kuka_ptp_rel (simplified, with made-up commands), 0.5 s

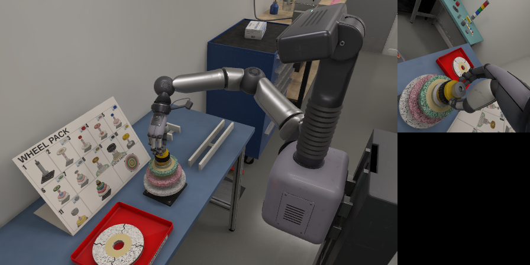R joints 112 37 72 82 -39 -71 -66, 500 -41 201, 0 -1 -100, -21 98 -1, 37, tips 12 14 104, 20 64 105, 5 64 105, -8 34 55. Torso joints 725. Base. Camera 38 558 806, 38 -71 -59, -88 -47 0

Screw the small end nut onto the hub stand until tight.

PTP_REL {A1 -4.66, A2 -13.53, A3 3.50, A4 -18.97, A5 -1.69, A6 -25.88, A7 -32.36}
GRIP(37.5)
